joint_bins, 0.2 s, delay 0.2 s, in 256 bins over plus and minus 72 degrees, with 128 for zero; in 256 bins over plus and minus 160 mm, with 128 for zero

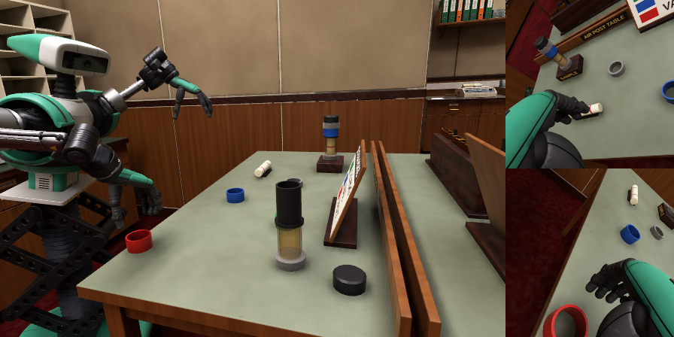R joints 74 112 -69 117 130 -61 -66, 368 -400 880, 0 -1 -100, 50 87 -1, 68, tips 15 5 125, 21 88 126, 4 88 125, -13 89 122, -28 90 109. L joints 134 31 -90 109 84 -89 79, 485 13 1069, 0 0 -100, -100 0 0, 96, tips 15 12 123, 21 -106 124, 4 -106 125, -13 -107 122, -28 -104 102. Torso joints 169. Base. Camera 603 -1093 1171, 7 96 -27, 99 -9 -6

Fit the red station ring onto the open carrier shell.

126 127 124 128 127 132 124 181 128 128 128 128 128 128 128 128 128 128 128 128 128 128 128 128 128 128 128 128 128 128 255 128 128 128 128 128 128 128 128 128 128 128 128 128 128 128 128 128 128 128
